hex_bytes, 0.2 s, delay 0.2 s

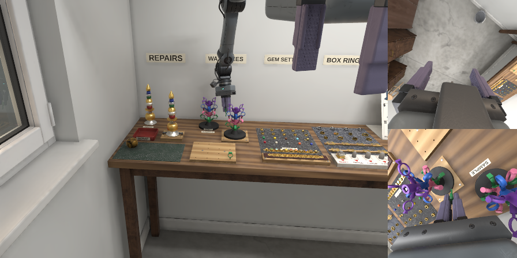R 169 518 1464, 8 95 -31, -80 25 54, 10. L 148 66 314, 0 100 0, -25 0 97, 94. Base. Camera 628, 0 39 92, 100 1 0

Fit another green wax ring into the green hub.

7D97598987818DE557E66800800800800800800000800800800
